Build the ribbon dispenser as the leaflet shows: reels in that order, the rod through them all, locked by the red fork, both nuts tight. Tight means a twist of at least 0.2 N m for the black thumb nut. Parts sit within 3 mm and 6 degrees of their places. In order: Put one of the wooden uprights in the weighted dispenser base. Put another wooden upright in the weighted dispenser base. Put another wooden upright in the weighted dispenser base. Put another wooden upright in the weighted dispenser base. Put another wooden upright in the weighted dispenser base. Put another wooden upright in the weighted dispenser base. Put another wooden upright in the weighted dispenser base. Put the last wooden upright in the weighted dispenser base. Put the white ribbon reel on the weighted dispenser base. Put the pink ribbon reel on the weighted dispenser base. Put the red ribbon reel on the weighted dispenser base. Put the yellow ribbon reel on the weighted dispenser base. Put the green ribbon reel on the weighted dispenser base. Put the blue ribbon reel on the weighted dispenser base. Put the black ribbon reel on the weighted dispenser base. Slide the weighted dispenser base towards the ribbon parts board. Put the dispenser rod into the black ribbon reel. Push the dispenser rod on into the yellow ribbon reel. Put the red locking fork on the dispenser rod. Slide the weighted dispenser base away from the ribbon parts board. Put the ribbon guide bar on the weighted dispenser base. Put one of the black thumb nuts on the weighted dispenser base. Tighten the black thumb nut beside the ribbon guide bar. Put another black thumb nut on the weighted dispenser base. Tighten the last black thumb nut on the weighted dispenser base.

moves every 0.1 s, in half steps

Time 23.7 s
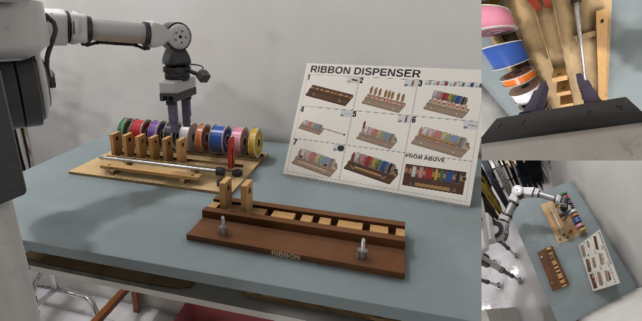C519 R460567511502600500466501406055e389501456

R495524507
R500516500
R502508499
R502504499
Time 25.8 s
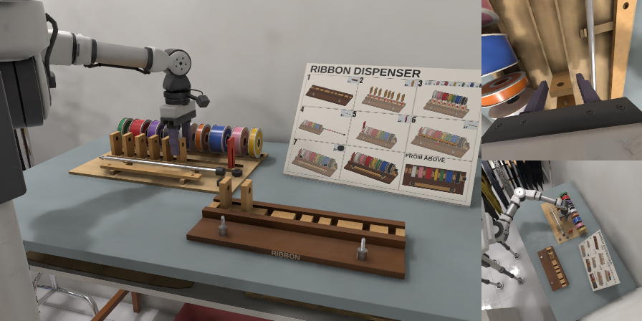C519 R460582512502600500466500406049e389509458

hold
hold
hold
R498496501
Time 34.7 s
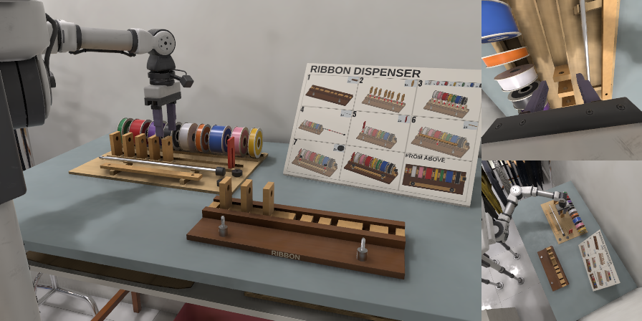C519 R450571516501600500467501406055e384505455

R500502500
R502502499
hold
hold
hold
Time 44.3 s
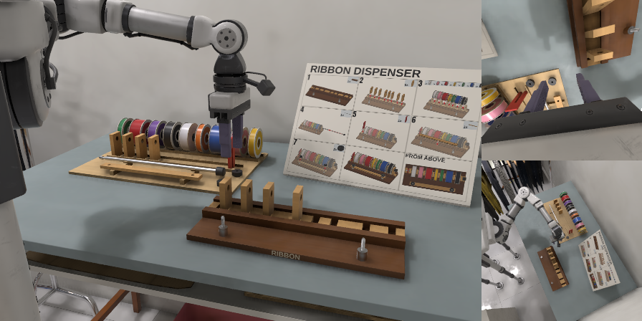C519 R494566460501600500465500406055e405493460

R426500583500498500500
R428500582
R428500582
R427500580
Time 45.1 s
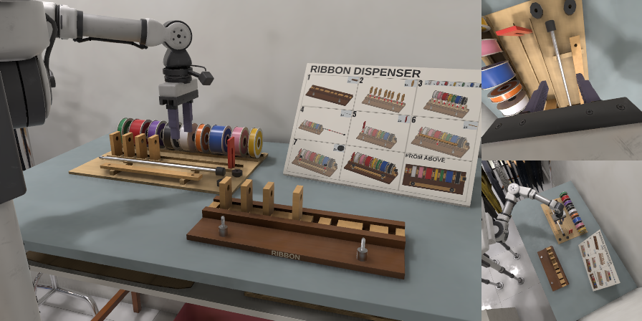C519 R462565495501600500466501406055e383497453

R426500583
R425500581500500500500
R430502578
R438506569
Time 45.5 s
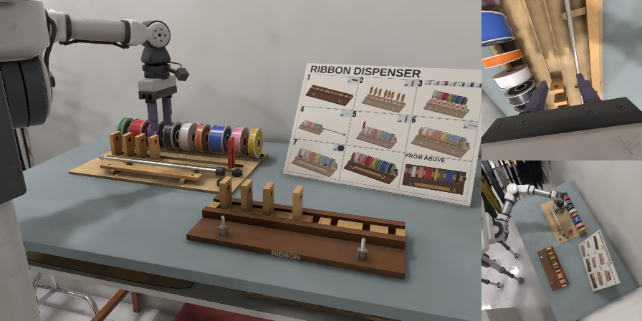C519 R446565512502600500466501406055e380500451

R452512553
R475522529
R495526507
R502518499
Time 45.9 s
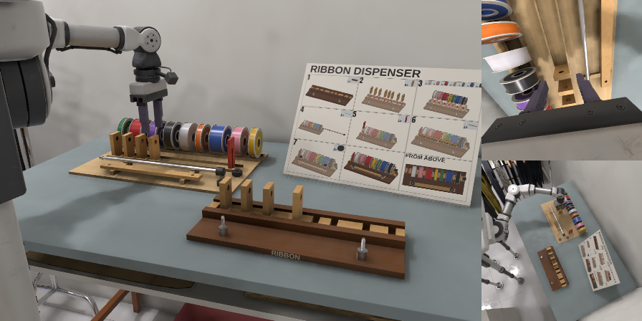C519 R440569519502600500466501406055e380504452

R500508500
R500504500
hold
R500502500
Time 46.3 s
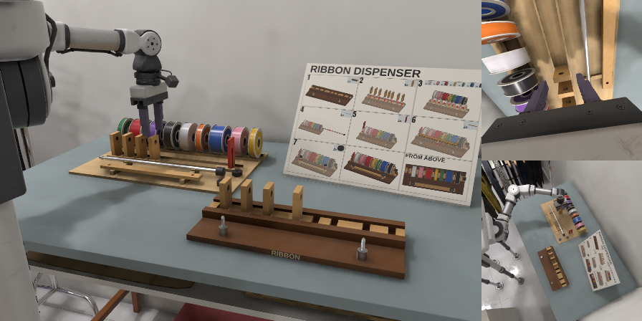C519 R440571519501600501466501406055e380504452

hold
hold
R500512500
R499526498
R499538498
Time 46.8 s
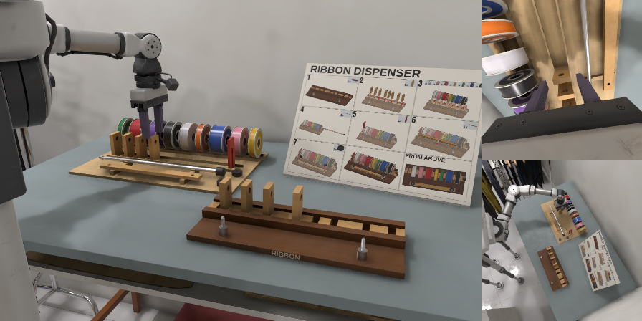C519 R440574519501600501466501406055e380505452

R500542500
R500538500502502499500
R500530500
R500516500
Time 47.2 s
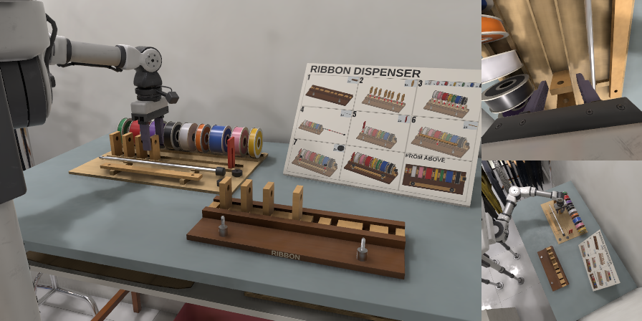C519 R440581519502600501465501406055e380509453

hold
R500500500
R500500500500500500474
hold
hold
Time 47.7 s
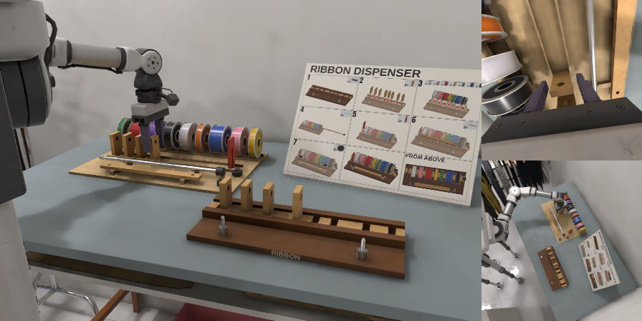C519 R440582519502600501465502406053e380510453

hold
hold
hold
R500498500
R500482500500500500493
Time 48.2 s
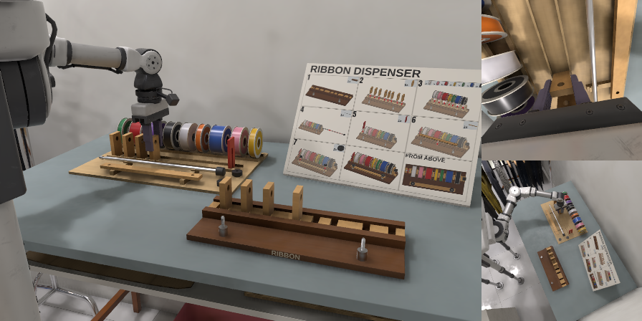C519 R440582519502600501465502406035e380510453

R500462500500500500504
R500434500
R506414494
R523412475
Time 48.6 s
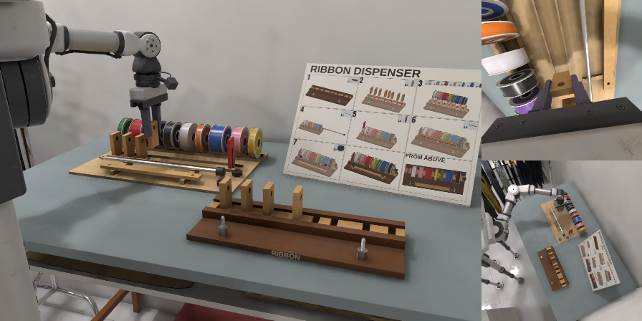C519 R440569519502600501465502406035e380503452

R543428454
R560456437
R571482428
R576498423
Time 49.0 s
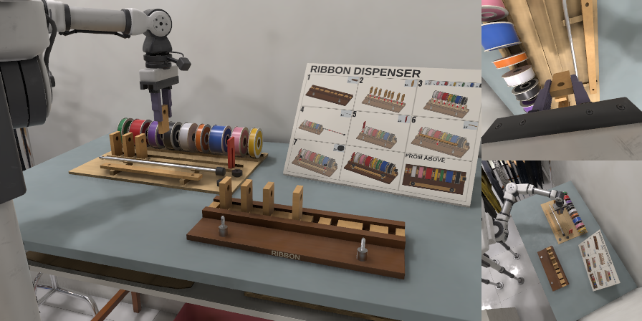C519 R452559506501600501465502406035e381496451

R576500420
R575498421
R575498421
R576500423
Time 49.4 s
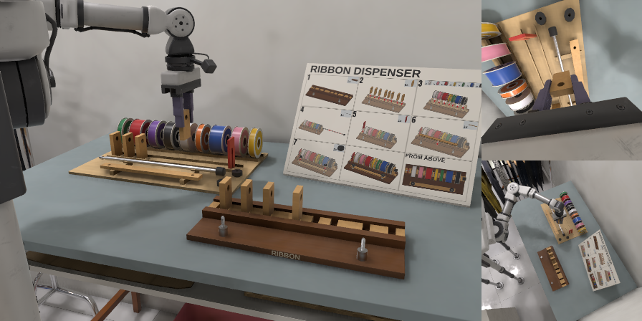C519 R468559489501600501465501406035e386493453

R575500421
R575500421
R576500420500498500500
R576500420
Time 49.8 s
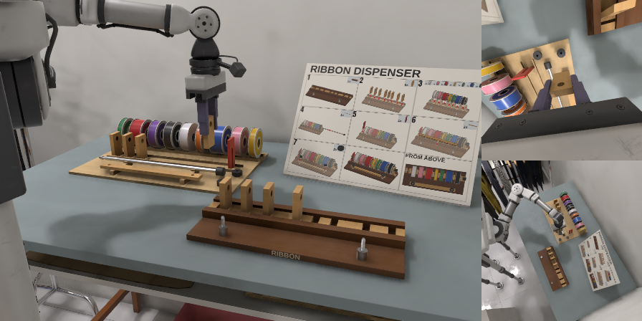C519 R484559473501600501466501406035e396490457

R575500421
R576498423
R575498421
R575500421
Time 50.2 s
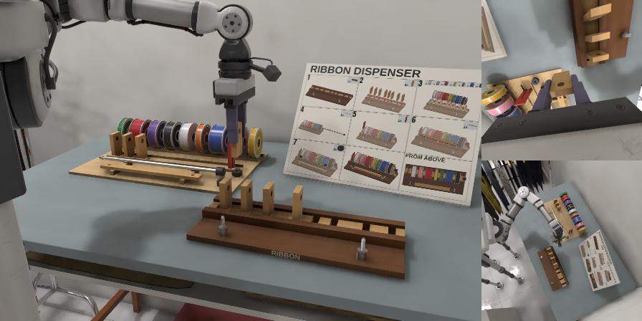C519 R501559456501600501466501406035e412488460

R575500421
R575500421
R576500423
R576500423e592508499
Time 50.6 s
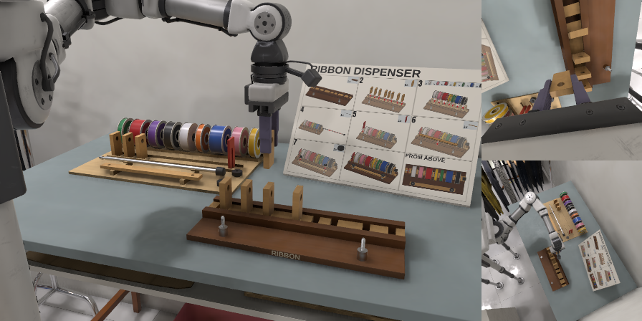C519 R517559439501600500466501406035e431487461

R575502421e593532501
R571516424e591540497
R564532435
R543552454
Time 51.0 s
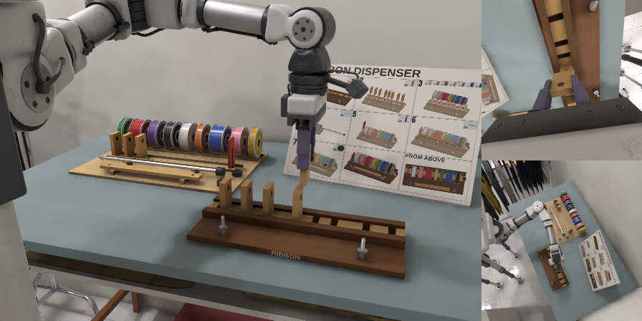C519 R530561424501600500466500406035e451493460

R523566475
R508558490
R502538499
R498520501
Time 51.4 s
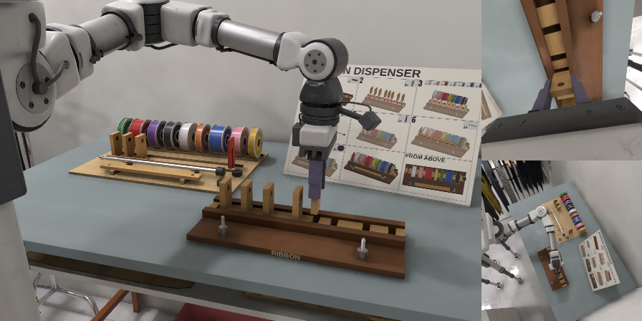C519 R535574420501600500466500406035e456499459

R498512501
R500506500
hold
R500500500
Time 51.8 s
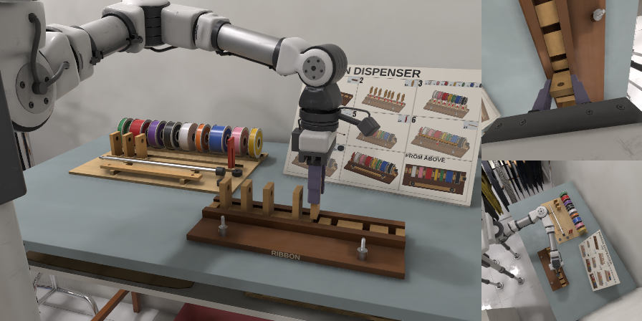C519 R535575420501600500466500406035e456499460

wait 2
R500502500
R502506499
R503510498501502502500
R502512499
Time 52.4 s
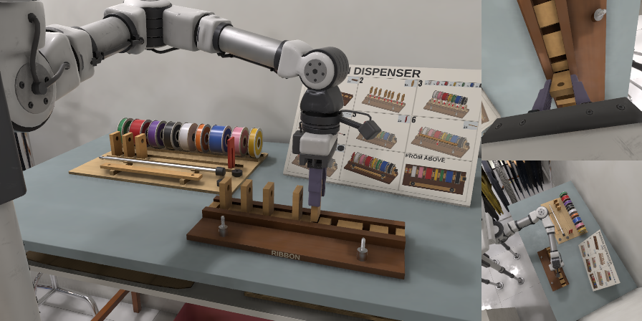C519 R535577420501600500465501406035e457500459

R500510500
R500510500
R500510500
R500512500
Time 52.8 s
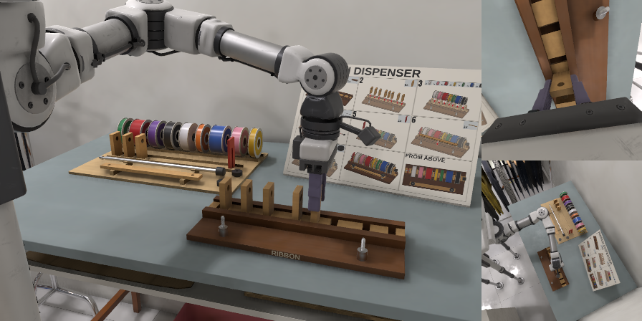C519 R535579420500600500465501406035e457501459

R500512500
R500510500
R500508500
hold
hold
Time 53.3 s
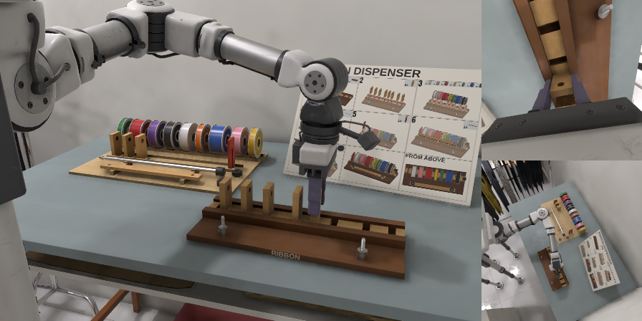C519 R535581420501600500465501406035e458502460

R499502498500500500521
hold
hold
hold
hold
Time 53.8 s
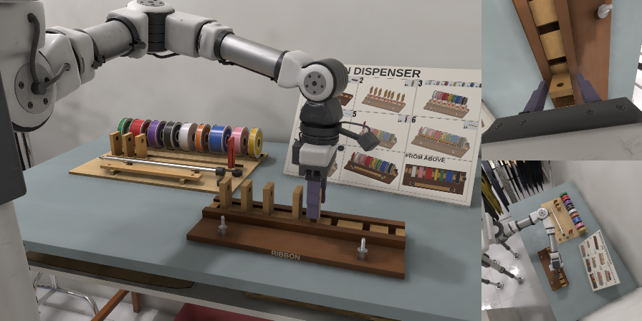C519 R535581419501600500465501406056e458502460

hold
R500490500
R501472502
R495448507
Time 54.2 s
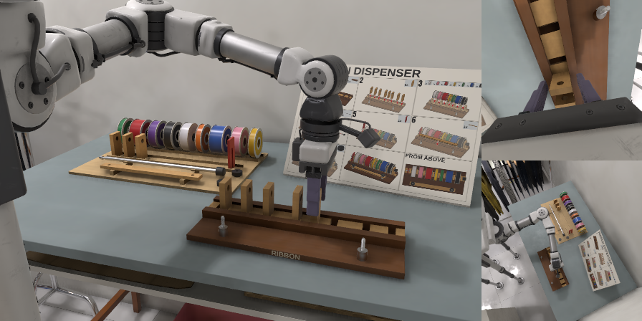C519 R535579419501600500465500406056e457501459

R485426518
R463432536
R439460559
R425486574
